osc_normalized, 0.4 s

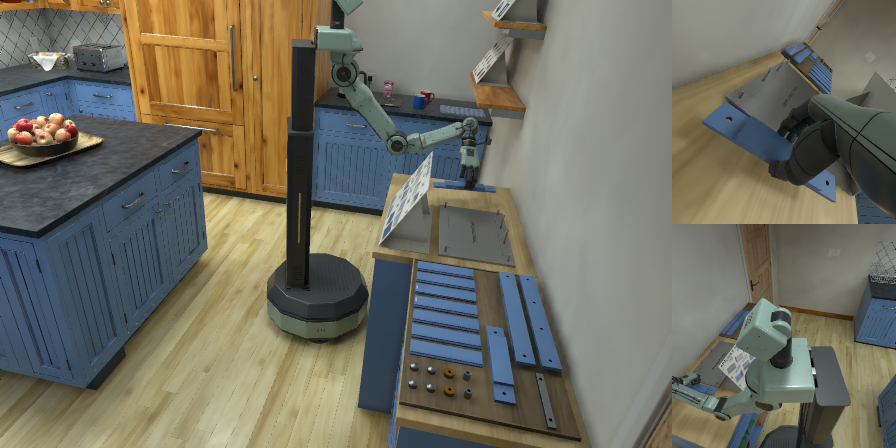R 643 -276 102, -3 -1 -100, -22 -98 1, 44, tips 20 26 149, 32 88 150, 8 88 150, -14 52 67. Base. Camera -208 -2141 912, 12 87 -48, 99 -10 6

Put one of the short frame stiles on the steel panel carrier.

[0.152, -0.233, -0.085, 0.005, 0.012, -0.134, 0.50, 0.000, 0.000, 0.000, 0.000, 0.000, 0.000, 0.000, 0.000, 0.000, 0.000, 0.000, 0.000, 0.000, 0.000, 0.000]
